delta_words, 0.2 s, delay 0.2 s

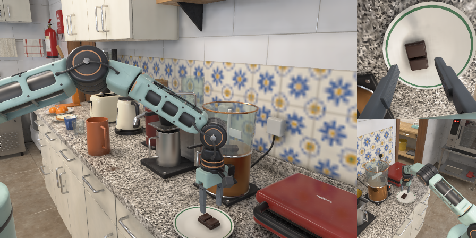R 99 462 732, 0 100 0, -79 0 -61, 54. Camera 1426, 0 25 97, 100 0 0

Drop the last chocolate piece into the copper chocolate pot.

R left 5 down 48 away 6 tipaway 0
